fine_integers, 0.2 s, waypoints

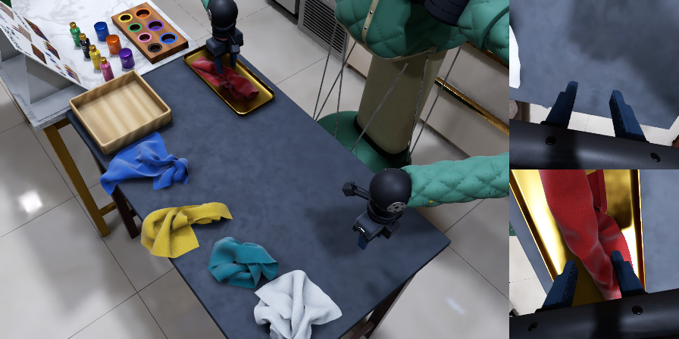R 569 -143 60, 0 0 -100, 99 12 0, 44. L 590 601 106, 0 0 -100, -99 -12 0, 42. Base. Camera 1094 902 1104, -30 -50 -81, -86 52 0
56907,-14311,5971,-20766,-23536,51,4394,58960,60052,10616,23516,-20797,22,4189,0,0,0

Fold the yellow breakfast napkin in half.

57256,-13810,8057,-20763,-23543,49,4394,58961,60025,10647,23518,-20799,20,4189,0,0,0
